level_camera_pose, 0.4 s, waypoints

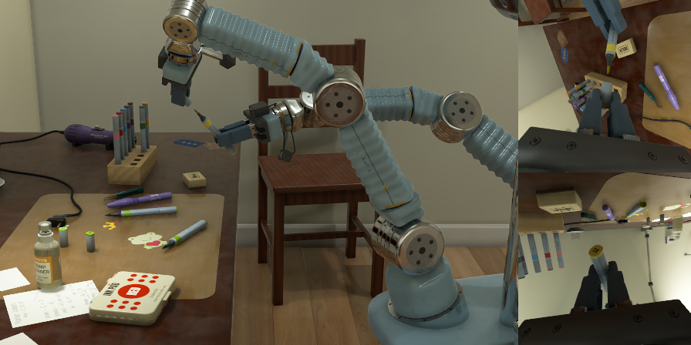R -80 434 1589, -91 23 -34, 37 9 -92, 14. L -160 332 1546, -12 78 61, -31 56 -77, 15. Camera 555, 0 31 95, 100 0 0
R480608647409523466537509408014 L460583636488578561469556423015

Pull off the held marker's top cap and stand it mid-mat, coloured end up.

R480609647409522465537509408000 L460583635488578561469555423000
